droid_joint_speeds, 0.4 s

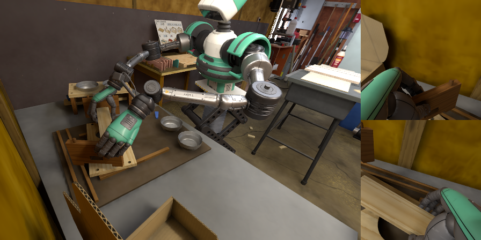R joints 82 10 -83 67 47 -54 68, 642 86 78, 1 28 -96, 100 5 3, 46, tips 15 17 124, 21 78 125, 4 77 125, -12 76 122, -27 75 109. L joints 74 57 -71 92 30 -63 115, 676 334 138, 52 -25 -82, -51 -85 -7, 10, tips 17 -34 124, 19 -59 126, 5 -58 125, -13 -55 121, -27 -53 109. Torso joints 239. Base. Camera 680 763 502, -43 -72 -53, -89 45 11

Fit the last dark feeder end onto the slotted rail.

[0.00, 0.00, 0.00, 0.00, 0.00, 0.00, 0.00, 0.68, 0.000, 0.000, 0.000, 0.000, 0.000, 0.000, 0.000, 0.000, 0.000, 0.000, 0.000, 0.000, -0.001, -0.003, 0.001, -0.02, -0.19, -0.01, 0.15, -0.25, -0.83, 0.62, 1.00, -0.003, 0.000, 0.002, 0.000, 0.000, 0.000, 0.000, 0.000, 0.000, 0.000, 0.000, 0.000, 0.000, -0.003, 0.000, 0.000, 0.000, 0.000, 0.000]
